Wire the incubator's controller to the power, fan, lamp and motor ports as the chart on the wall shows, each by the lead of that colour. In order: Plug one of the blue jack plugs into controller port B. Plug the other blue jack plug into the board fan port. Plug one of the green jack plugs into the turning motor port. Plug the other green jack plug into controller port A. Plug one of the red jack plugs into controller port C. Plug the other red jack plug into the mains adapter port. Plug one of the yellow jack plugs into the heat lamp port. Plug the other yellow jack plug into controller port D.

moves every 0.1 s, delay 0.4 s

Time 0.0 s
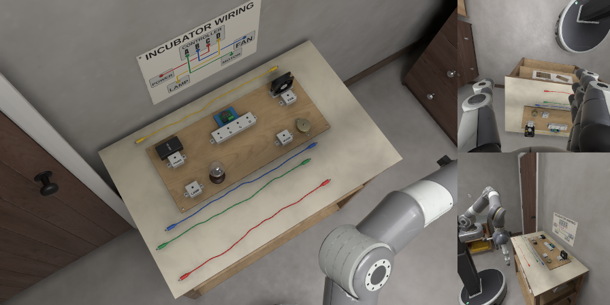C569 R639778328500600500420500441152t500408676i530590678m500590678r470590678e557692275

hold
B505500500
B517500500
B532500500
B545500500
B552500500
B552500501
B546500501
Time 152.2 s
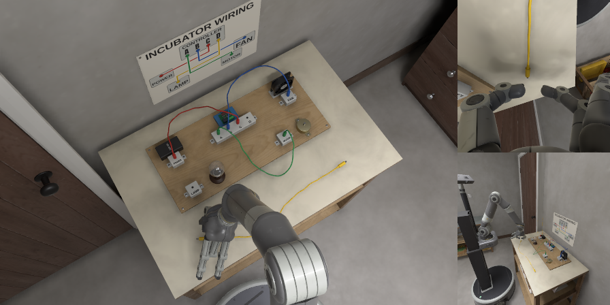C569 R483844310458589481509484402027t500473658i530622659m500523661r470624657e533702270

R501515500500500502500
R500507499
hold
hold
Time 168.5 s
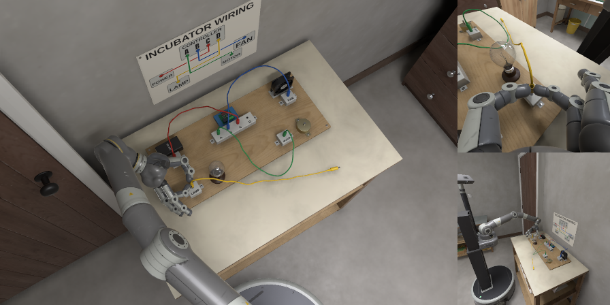C569 R470841352581555479475501403004t500483659i530593677m500509662r470593676e463769288

R500503500500500502500
R501503500501500504500t500509494m500485490
R501503499t500511493m500483488
R500504499t500513492m500480487r500501500
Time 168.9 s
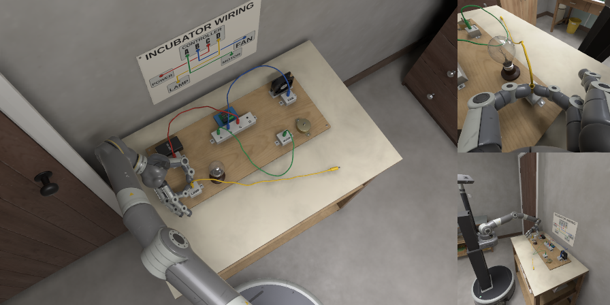C569 R470843353581555480475501403004t500483659i530594677m500509662r470594676e463771288

R499505500t500514491m500478485
R500506500t500516490m500476483
R500506499t500517489m500474481
R500507499r500499500
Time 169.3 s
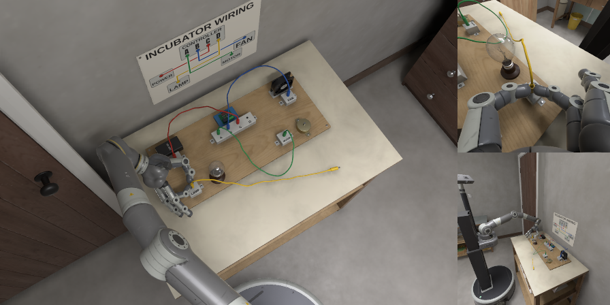C569 R470844353579558480475501403004t500483659i530594677m500509661r470594676e463768287

R500508500
R500509500
R500509500
R500507499
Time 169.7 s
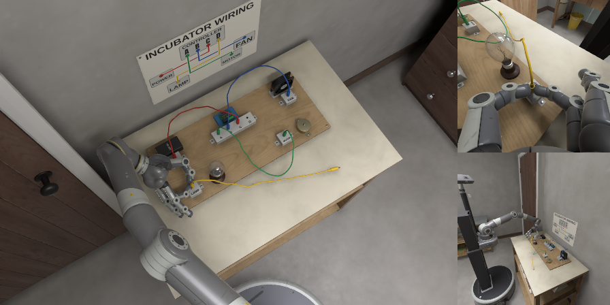C569 R470845353579558480475501403004t500483659i530594677m500509661r470595676e463769288

hold
R500506500
hold
hold
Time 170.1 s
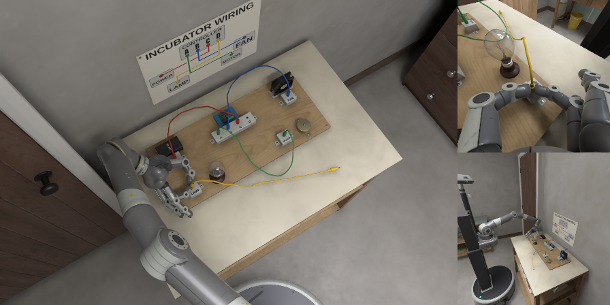C569 R470846353579558480475501403004t500483659i530594677m500510661r470594676e463770288

R500503500t500509495m500486492
R500501500t500500501m500499500
R501501500500500500500t500498500m500501500
R500499500t500497500m500503500
R496490501t500495500m500505500
R492479502t500493500i500509496m500511500r500509496
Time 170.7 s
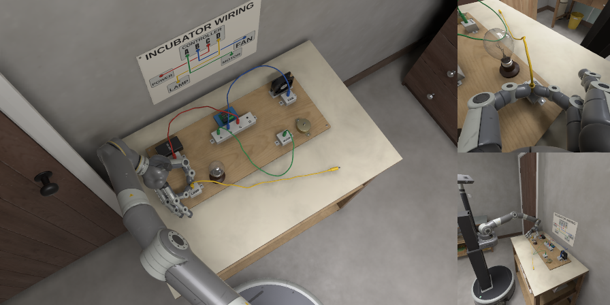C569 R470846353579558480475501403004t500482659i530594677m500509661r470594676e463770288

R492468504500499501500t500492499i500517491m500512499r500519490e506486501
R497461505499497502500t500496499i500521487r500520489
R514460505499496502500t500499499i500519487m500504499r500517488
R530465504499495503500i500514490r500512491
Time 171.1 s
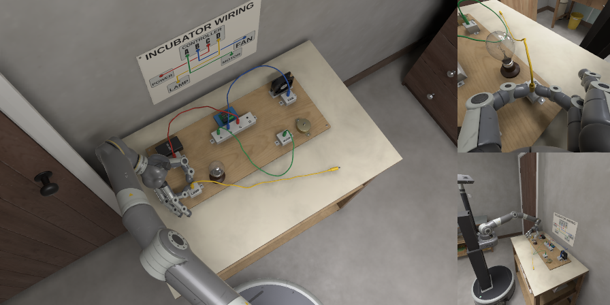C569 R469843353579558480475501403011t500479659i530595676m500513661r470594676e463770287

R541472505499495503500i500508493r500509493
R546479506499495503500e506464480
R549485507499495503500i500504496r500502498e499475477
R550487506499495503500i500503497e497482479
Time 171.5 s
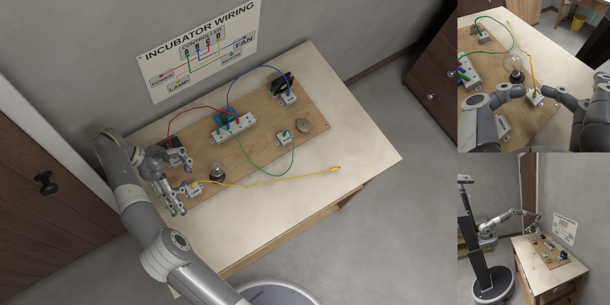C569 R471827355578561484480499402026t500474658i530619662m500523660r470617664e465759286

R551490507499495503500i500503497r500501499e496488482
R551493507499495503500i500503497e494494485
R551495507500495502500i500503497e493499488
R551496506500495502500i500507494e492505492
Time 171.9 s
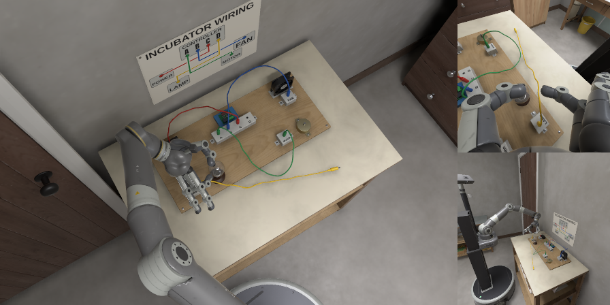C569 R492819358576564488487497401025t500474658i530620661m500523660r470624658e468743278

R551498507499495503500i500507494e491510496
R551499507499495502500i500507493e492513501
R552500507499495502500i500503497e493516505
R551502507500495502500i500502498e498513510
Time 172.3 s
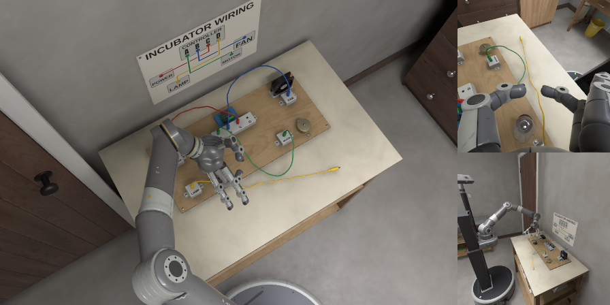C569 R514816360573567492495495400025t500474658i530618663m500523660r470624657e466739272

R551503508500495502500i500503498e503509514
R552504507499495502500i500504496e507507517
R551507507499495502500i500502498e512502519
R551509507499495503500
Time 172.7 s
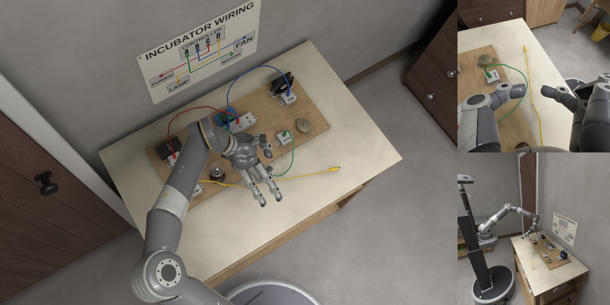C569 R537816363571570496502492400025t500474658i530622660m500523660r470624657e463744272

R551511507499495503500
R550514507499495502500
R547518507499495502500e519507525
R544523506499495503500e520510525
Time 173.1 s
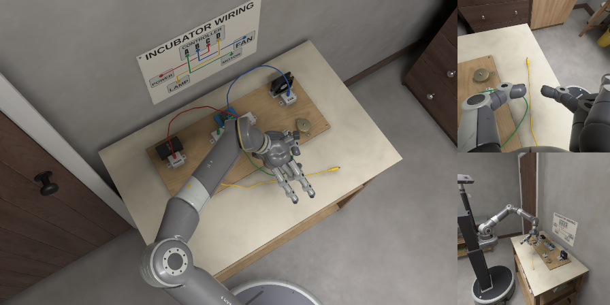C569 R559818366568573499509490401025t500474658i530625657m500523660r470624657e467746280

R538531505499495503500
R530537504499495502500
R518537503499496501500
R507534502500498501500
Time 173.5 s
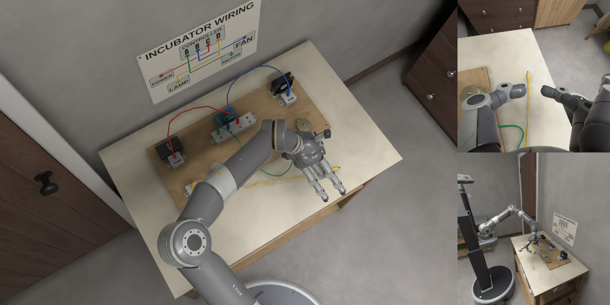C569 R581825369565576501516488402025t500474658i530625657m500523660r470624657e477746291

R502527500
R501519500
R500511500
hold
